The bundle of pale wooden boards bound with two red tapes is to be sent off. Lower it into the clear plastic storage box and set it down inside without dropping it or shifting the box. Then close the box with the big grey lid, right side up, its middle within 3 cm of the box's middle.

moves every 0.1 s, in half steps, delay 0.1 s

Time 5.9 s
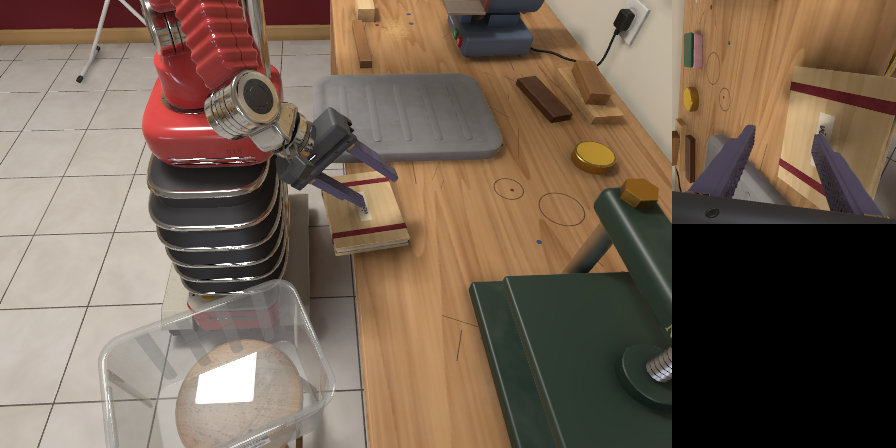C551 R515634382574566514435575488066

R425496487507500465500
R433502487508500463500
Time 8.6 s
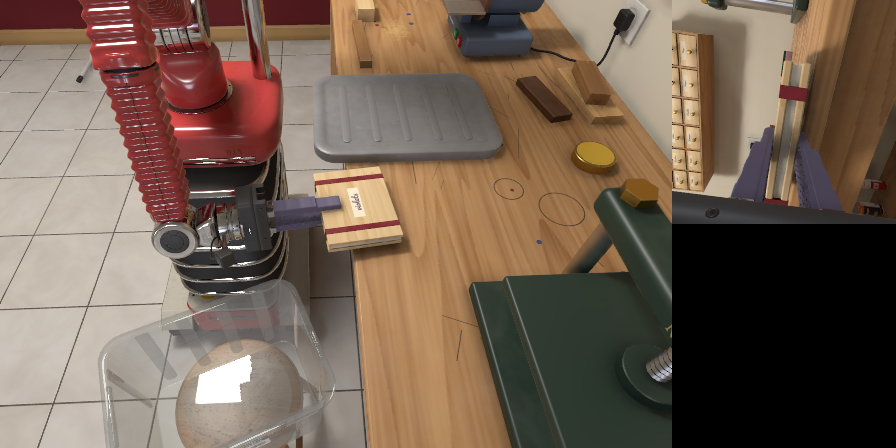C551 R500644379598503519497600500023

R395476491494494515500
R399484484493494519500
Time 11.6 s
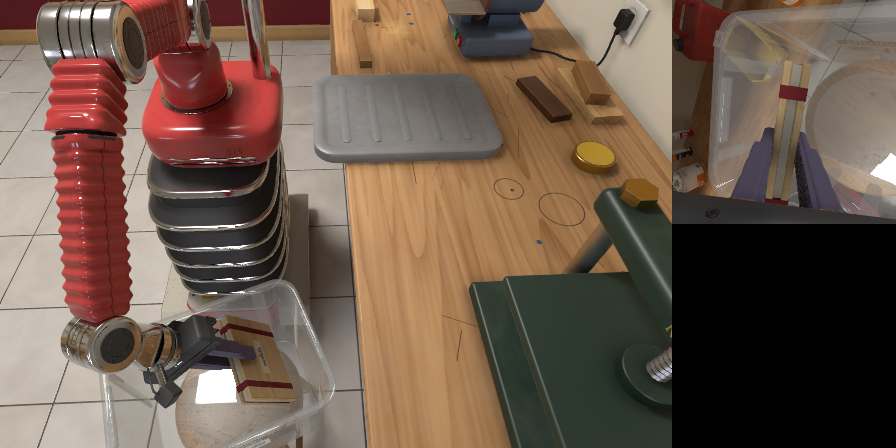C551 R459697329552582524425558467023

R526602513
R524594512
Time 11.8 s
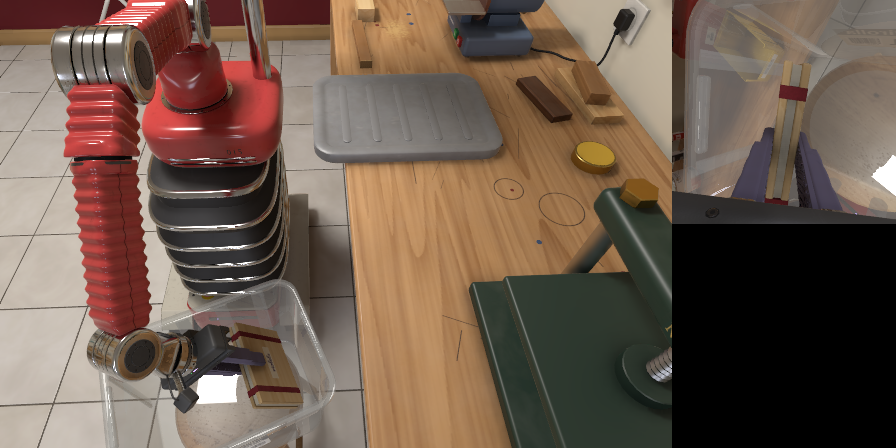C551 R463711331552582524425558467023

R520584511
R514562508
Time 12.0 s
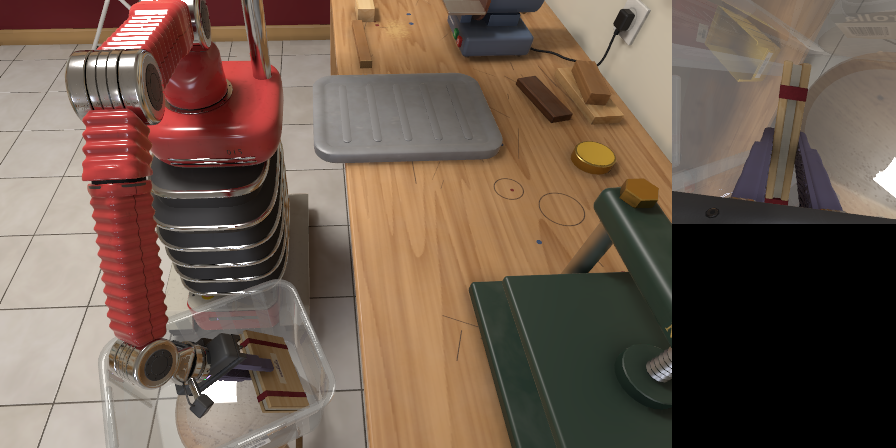C551 R465721332552582524425558467023

R509540504
R506518502
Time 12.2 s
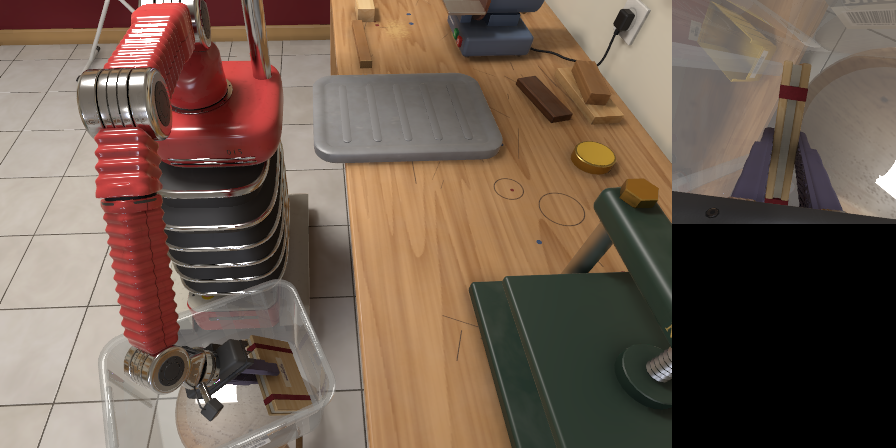C551 R467727333552582524425558467023

hold
hold
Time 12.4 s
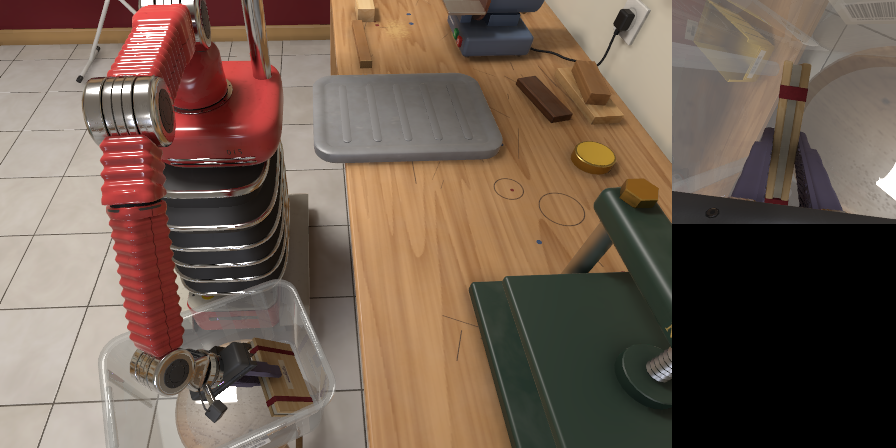C551 R467729333552582524425558467023

hold
hold
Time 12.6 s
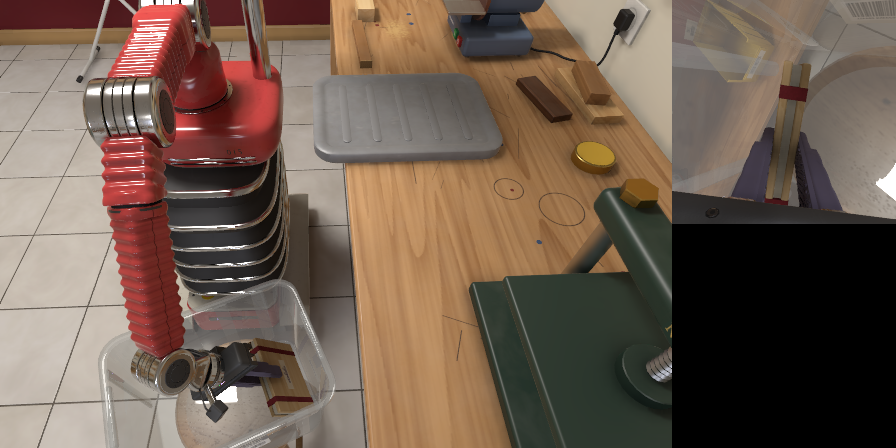C551 R467729333552582524425557467023

hold
R499500502
R499504502
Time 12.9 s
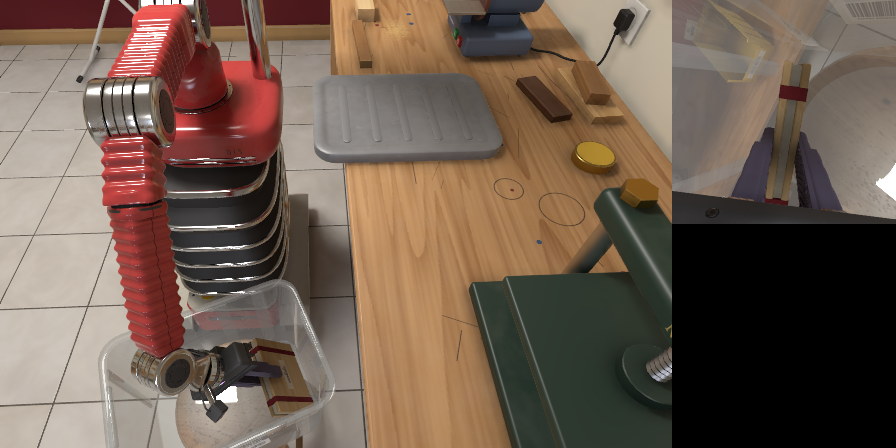C551 R467730333552582524425557467023

R500504500
R500502500
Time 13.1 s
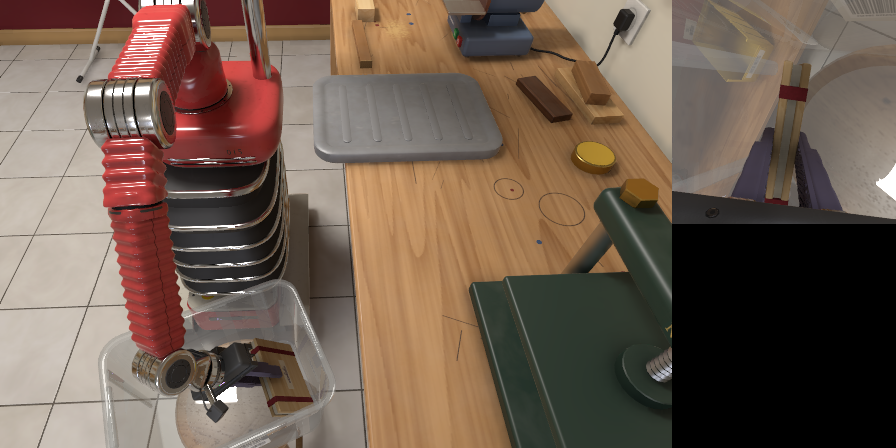C551 R467731333552582524425558467023

R500502500
R500502500
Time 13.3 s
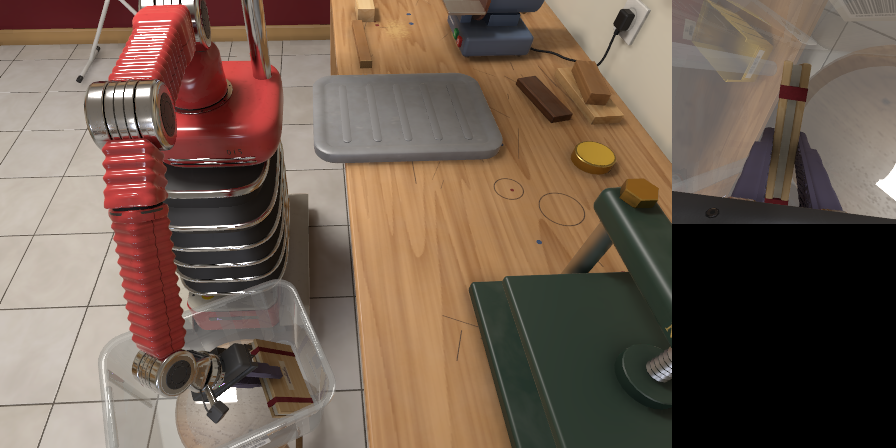C551 R467731333552582524425557467023

R500502500
R499504502
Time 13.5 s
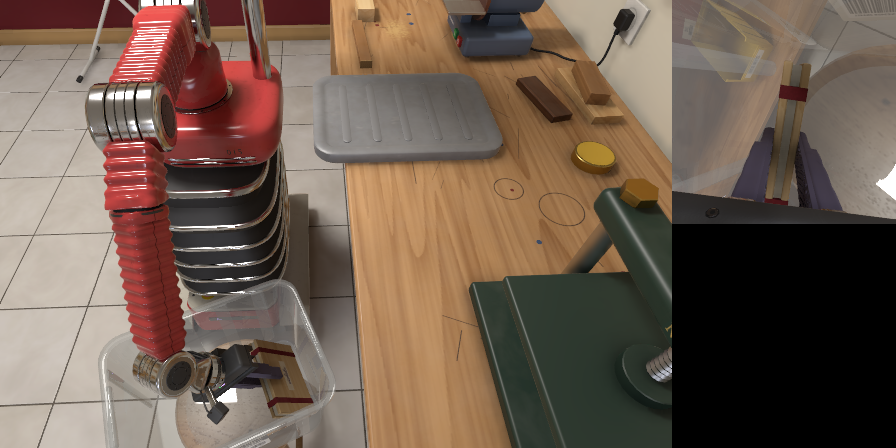C551 R467731333552582524425558467023

R499496502
hold
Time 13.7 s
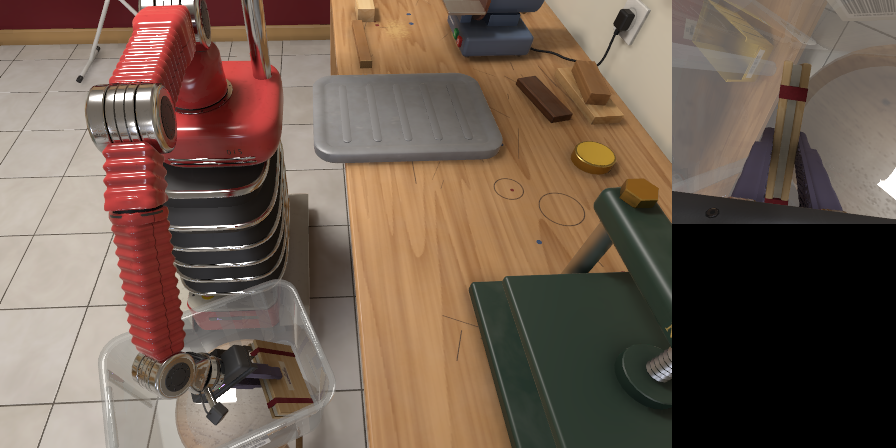C551 R467731333553581524426558467023

hold
hold
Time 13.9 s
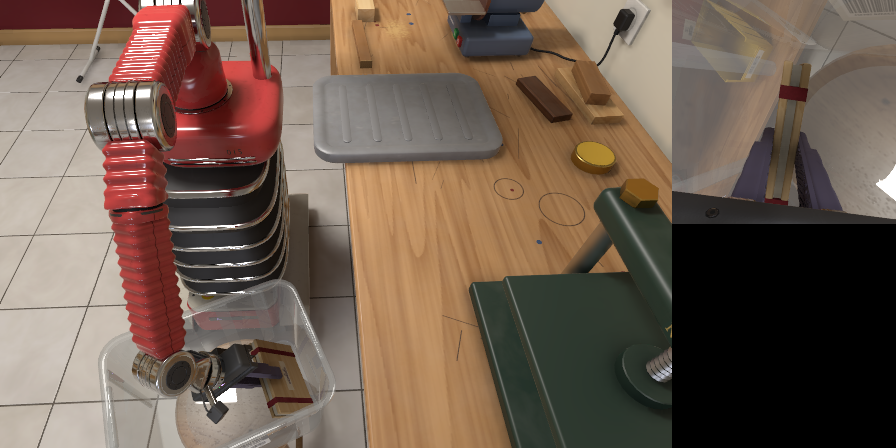C551 R467731333552582524425558467023

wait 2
R500498500500500500529
hold
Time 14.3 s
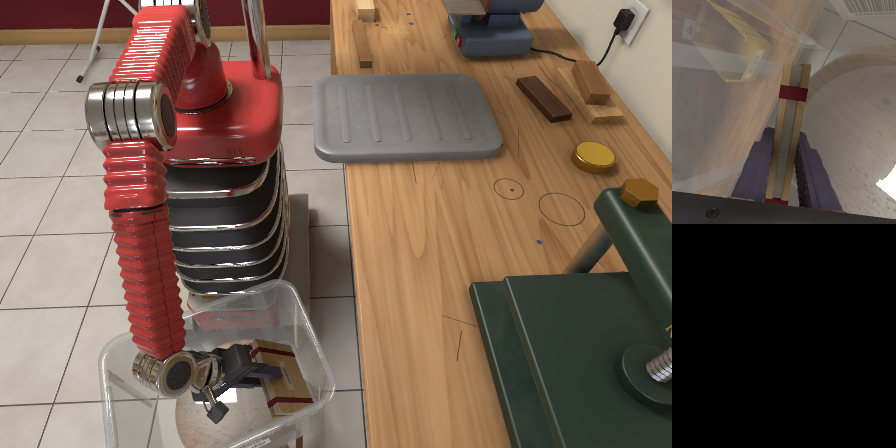C551 R467731333552582524425558467023

hold
hold
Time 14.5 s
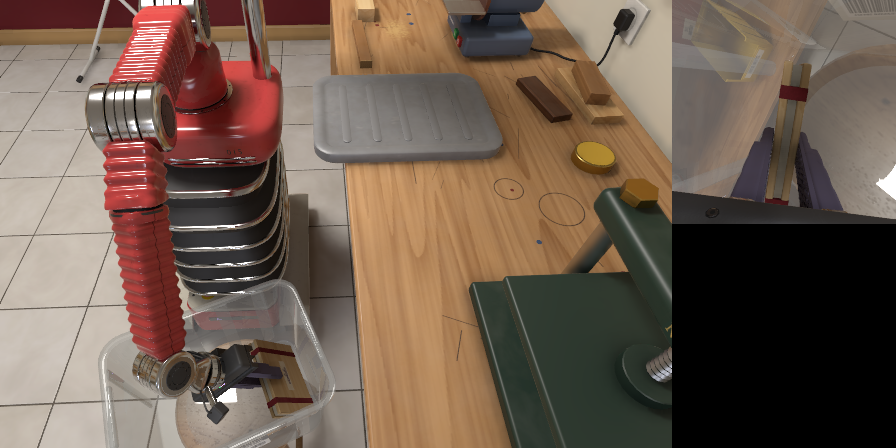C551 R467731333552582524425558467033

hold
hold
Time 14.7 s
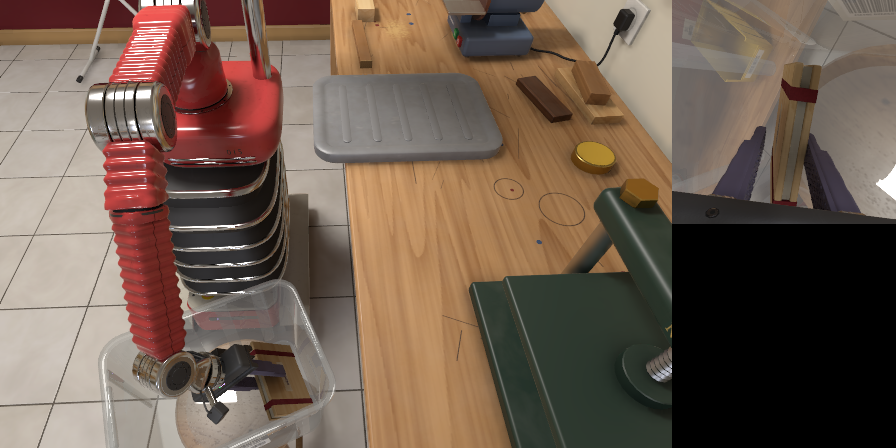C551 R467731333552582524425558467051

hold
hold
R498500499500500500540
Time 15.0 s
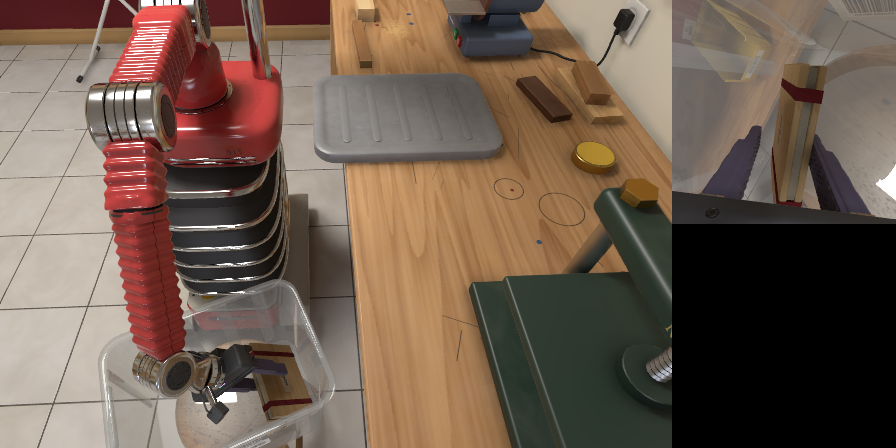C551 R467731333552582524425558467052

R492506498500500500540
R486516496500500500540
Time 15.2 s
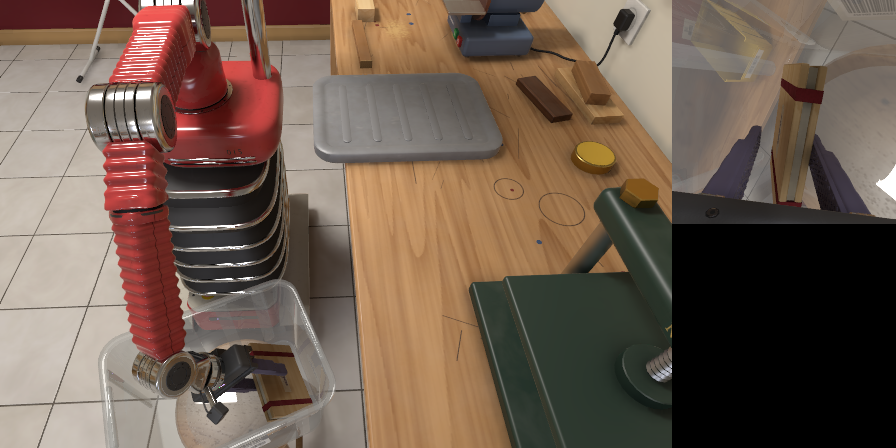C551 R467732333552582524425558467052

R485524494498500499540
R487528495498500499540
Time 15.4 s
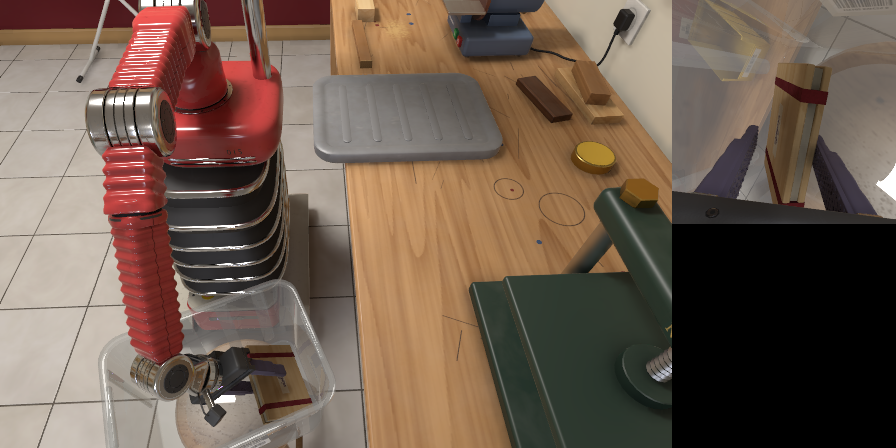C551 R465734332552582524425558467064

R492530498500500500540
R498528499500500500532
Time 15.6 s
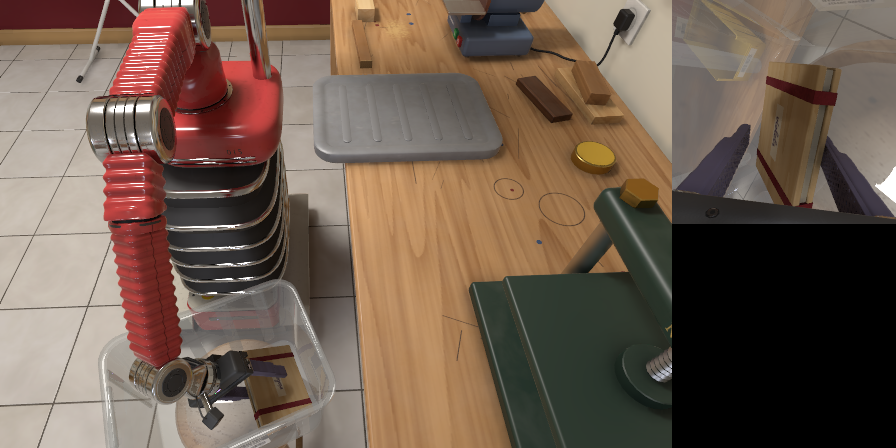C551 R464738331553582524426558467087

R503526503
R504516501
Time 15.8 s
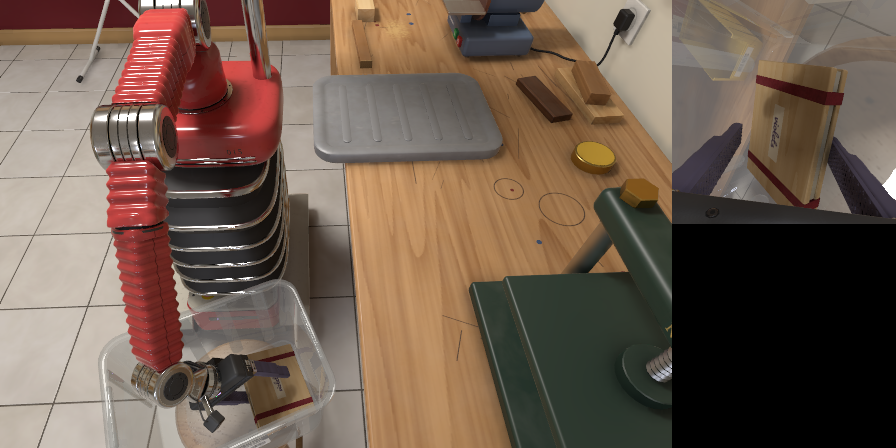C551 R464741331553582524426558467100

R498504499
R491492496
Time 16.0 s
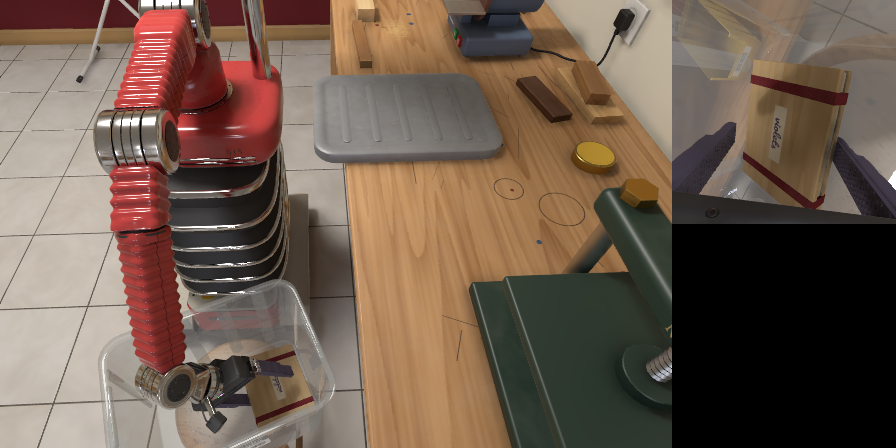C551 R465743332553582524426558467110

R483490494
R478494490
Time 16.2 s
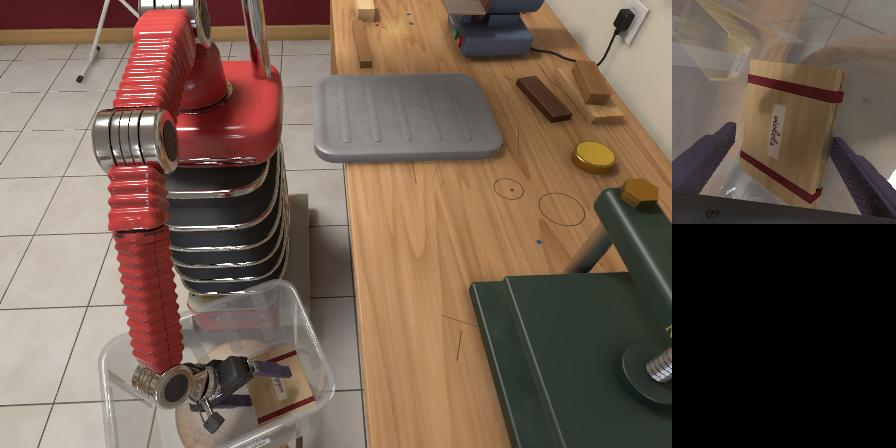C551 R463742331553582524426558467110

R472496487
R474498489
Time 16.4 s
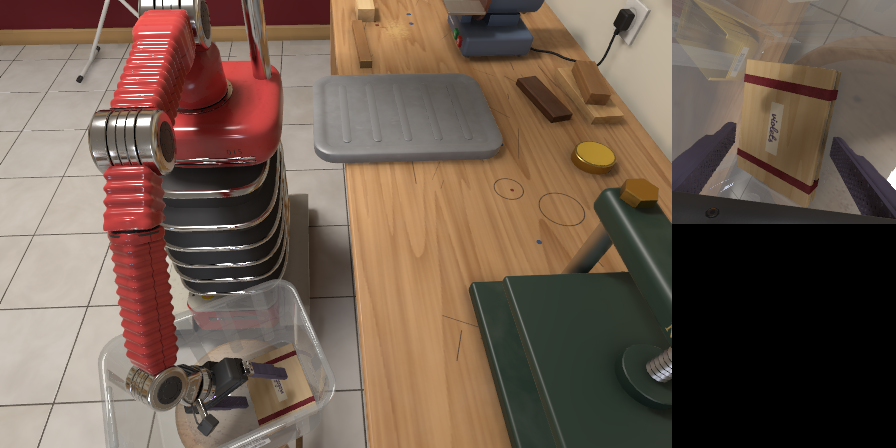C551 R461742330553582524426558466110

R483498494
hold
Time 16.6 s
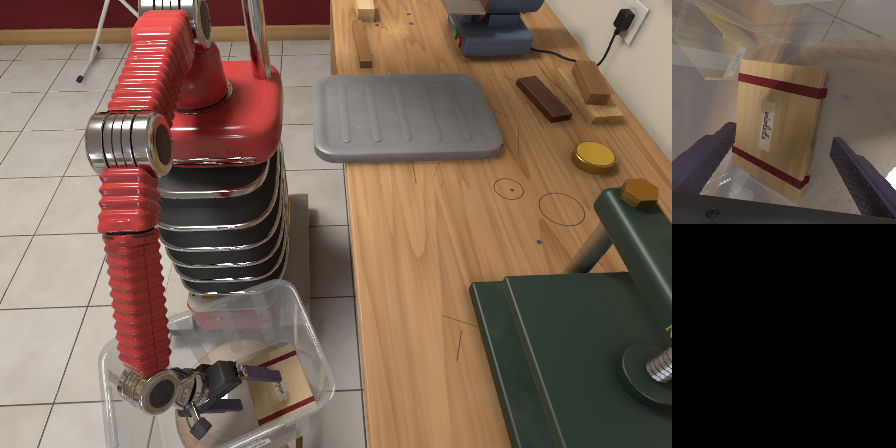C551 R458742329553582524426558466110

hold
R504470501499498502500
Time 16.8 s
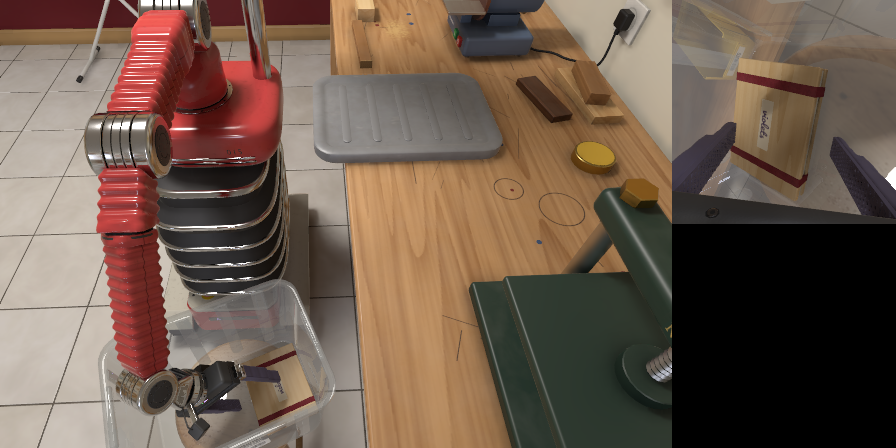C551 R458742329553582524426558466110

R505438503499496502500
R508406502498496501500
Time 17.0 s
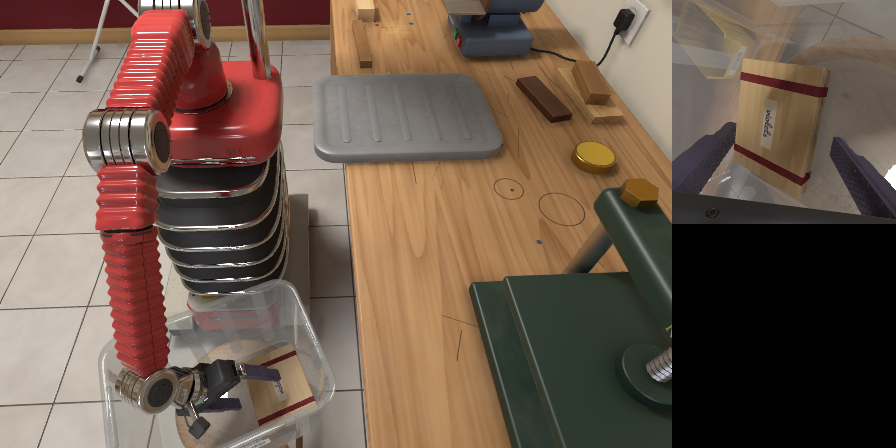C551 R458738329552582524425557466110

R507394504500494500500
R509384504500494500500
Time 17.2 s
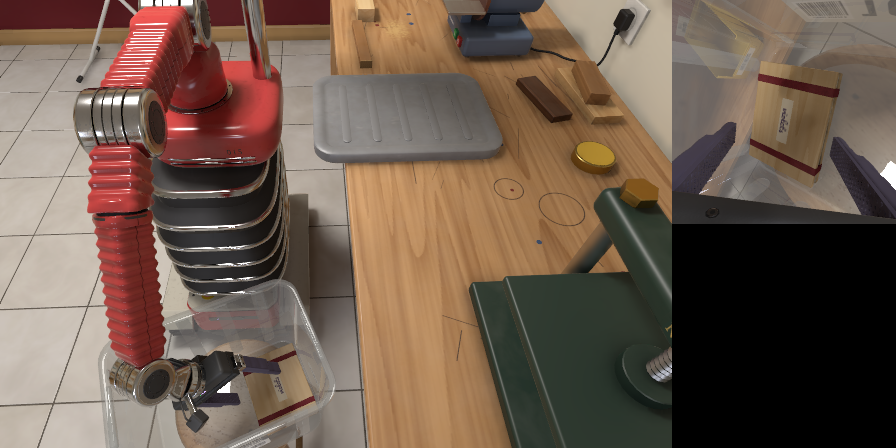C551 R459725329551582524426557464110

R509384506500494500500
R509382504500494500500
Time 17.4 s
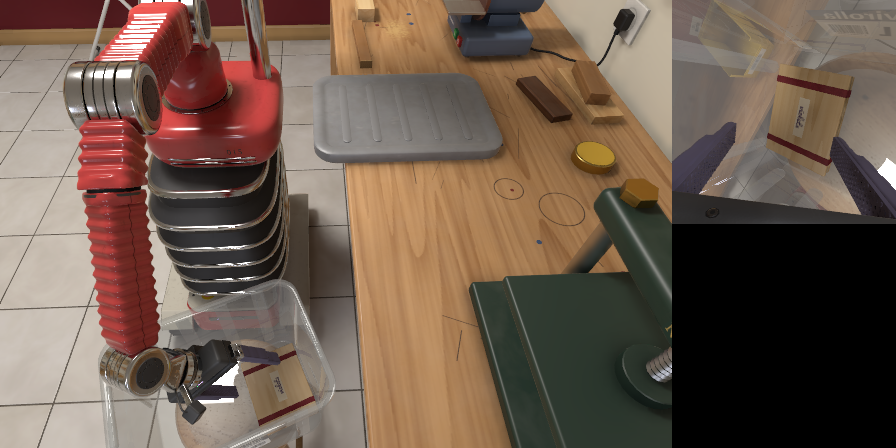C551 R460716330551583524426556463110

R511386507500492500460
R515390512499490502460
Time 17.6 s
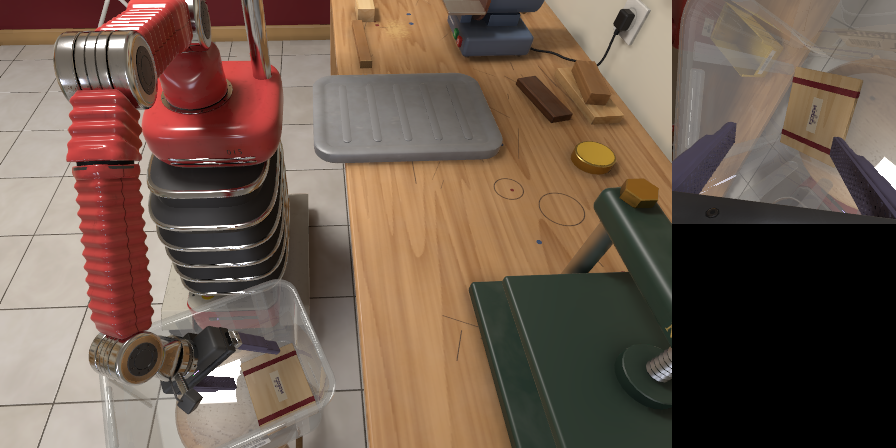C551 R461704330550583525427556461110

R521396522499488502460
R531402533499486502500
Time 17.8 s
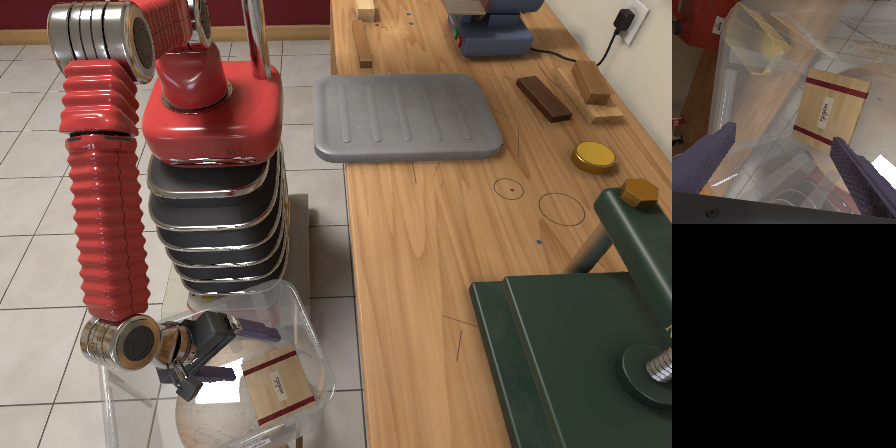C551 R463693332549583526428555458106

R538408543498484501460
R548416554498480501460
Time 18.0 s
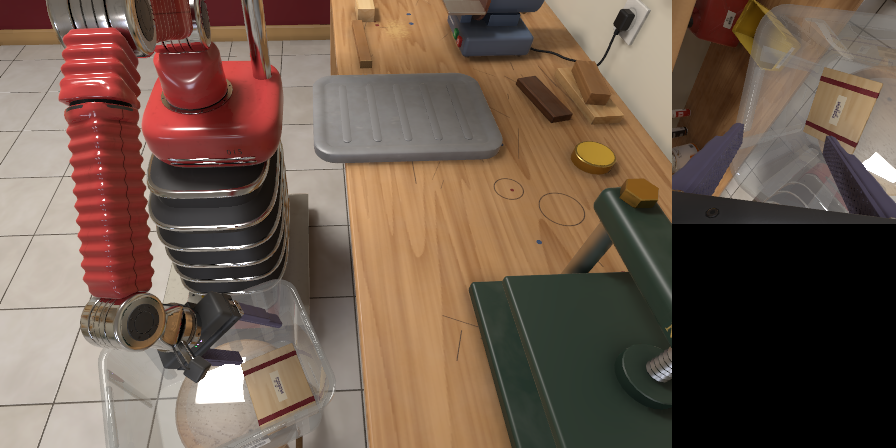C551 R466684336547584528430554454088

R550420561497478503460
R554424564497476503462
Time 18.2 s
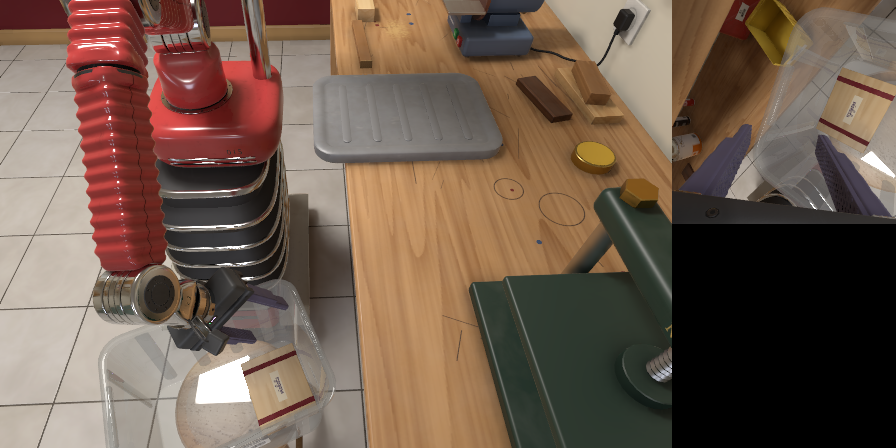C551 R471675342544585530433553448070

R556422564495476503500
R556424564498476501500
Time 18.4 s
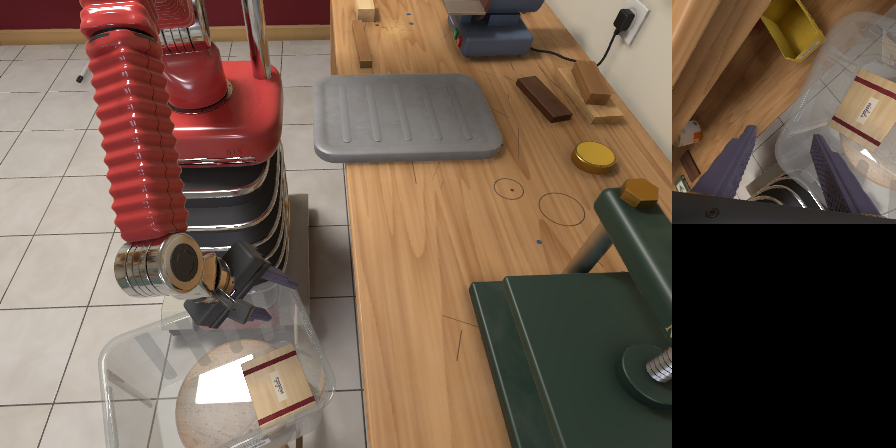C551 R477667348540586532437551441059

R556422564498478501500
R554424564497478503500
